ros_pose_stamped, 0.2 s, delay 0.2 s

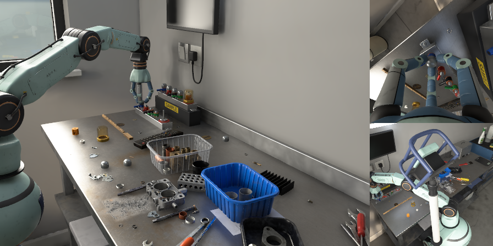R 565 351 59, 1 1 -100, 44 -90 -1, 22, tips 0 -18 147, 18 11 147, -15 10 147. Base. Camera -55 -1033 488, 49 80 -34, 85 -52 1
pose: {position: {x: 0.5652, y: 0.3510, z: 0.0588}, orientation: {x: -0.975, y: -0.224, z: -0.004, w: 0.003}}
gripper: {position: 0.0220}
thumb: {thumb_x: 0.0000, thumb_y: -0.0179, thumb_z: 0.1471}
index: {index_x: 0.0179, index_y: 0.0107, index_z: 0.1466}
middle: {middle_x: -0.0155, middle_y: 0.0097, middle_z: 0.1475}
base: {forward: 0.0000, left: 0.0000, turn_left: 0.000}

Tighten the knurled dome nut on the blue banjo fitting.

pose: {position: {x: 0.5655, y: 0.3508, z: 0.0585}, orientation: {x: -0.975, y: -0.221, z: -0.003, w: 0.003}}
gripper: {position: 0.0017}
thumb: {thumb_x: 0.0000, thumb_y: 0.0016, thumb_z: 0.1359}
index: {index_x: -0.0058, index_y: -0.0033, index_z: 0.1324}
middle: {middle_x: 0.0092, middle_y: -0.0041, middle_z: 0.1310}
